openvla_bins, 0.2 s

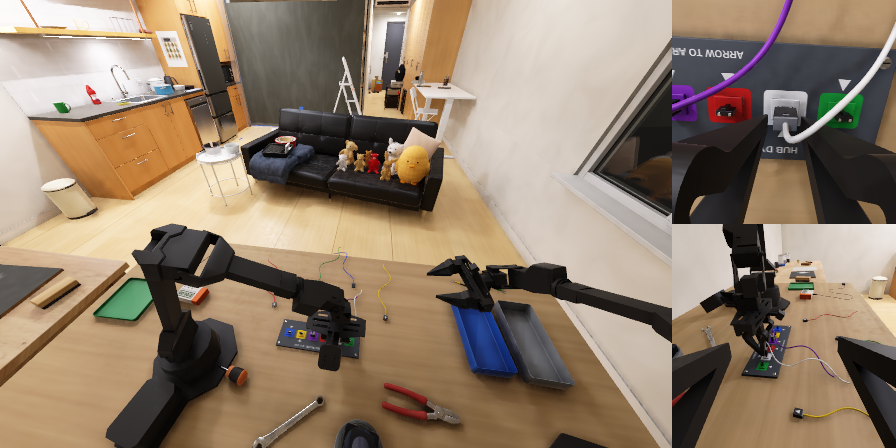R 259 159 582, -99 13 8, -2 -64 77, 66. L 2 328 635, 1 77 64, 99 9 -12, 20. Camera 681, 0 -78 -62

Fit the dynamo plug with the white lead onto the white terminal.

128 128 128 128 128 128 255 129 118 125 127 127 126 78
